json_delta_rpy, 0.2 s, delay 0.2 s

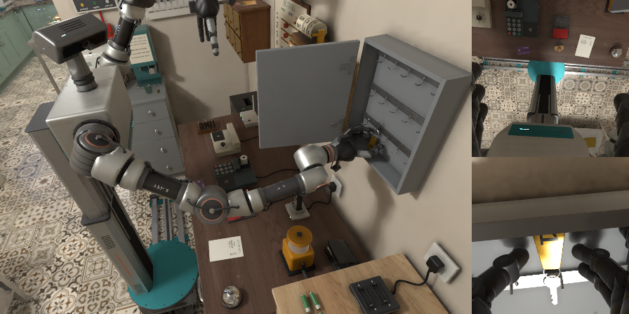R 930 -336 1251, 100 7 0, -7 100 0, 43, tips 0 -31 145, 23 74 147, 0 29 147, -23 36 146. L 484 -9 1542, 0 0 -100, 0 -100 0, 126, tips 0 76 145, 23 -74 147, 0 -74 147, -23 -74 147. Base. Camera 366 -976 1861, 12 75 -65, 97 -23 -8

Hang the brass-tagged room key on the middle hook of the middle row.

{"right": {"grip": 0.27, "thumb": {"thumb_x": 0.0, "thumb_y": 4.3, "thumb_z": -0.8}, "middle": {"middle_x": 0.0, "middle_y": -1.9, "middle_z": -0.3}}}
